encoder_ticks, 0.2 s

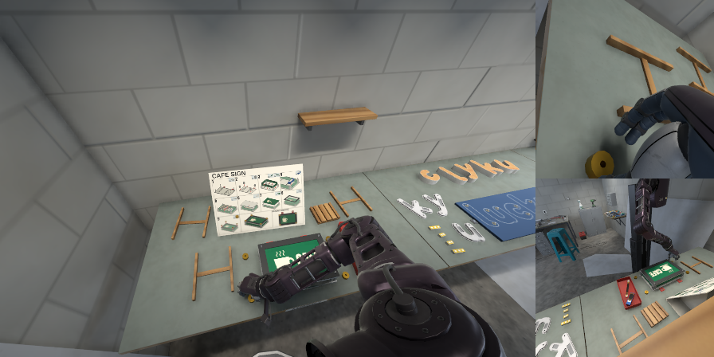R joints 42 44 -106 103 -7 -37 74, 340 -86 863, 0 0 -100, 79 62 -1, 38, tips 13 14 105, 20 65 105, 5 65 105, -8 34 56, -18 33 50. Torso joints 877. Base. Head -28 42. Camera 125 -42 1606, 66 -34 -67, -47 -89 0
2523,2547,842,3220,1971,1628,2888,38,13,14,105,20,65,105,5,65,105,-8,34,56,-18,33,50,877,0,0,2048,1732,2526

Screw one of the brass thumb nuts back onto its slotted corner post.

2503,2534,851,3183,1954,1648,2896,38,13,14,105,20,64,105,5,64,106,-8,34,56,-18,33,50,877,0,0,2048,1733,2526
